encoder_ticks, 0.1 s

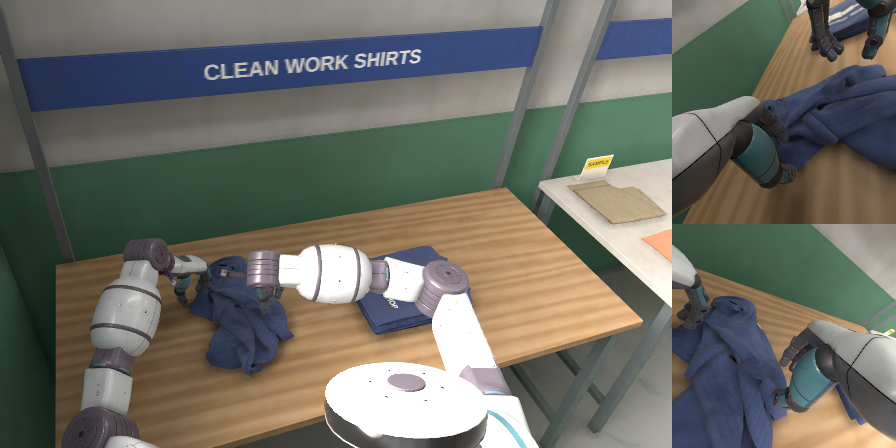R joints 125 19 -82 97 54 -108 101, 799 47 116, -1 0 -100, 85 -52 -1, 44, tips 22 26 153, 30 90 154, 6 90 154. L joints 104 39 -48 74 83 -78 -30, 914 239 75, 0 0 -100, -57 82 0, 43, tips 22 -26 153, 30 -90 154, 6 -90 154. Torso joints 280. Base. Camera -255 331 1262, 72 -31 -62, -34 -94 8
3468,2260,1114,3147,2657,822,3198,44,22,26,153,30,90,154,6,90,154,3230,2489,1499,2891,2990,1165,1712,43,22,-26,153,30,-90,154,6,-90,154,280,0,0,2048

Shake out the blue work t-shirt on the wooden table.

3479,2250,1080,3140,2676,825,3250,43,21,26,153,30,90,154,5,89,154,3223,2489,1498,2893,2988,1172,1712,43,22,-26,153,30,-90,155,6,-90,154,281,0,0,2048
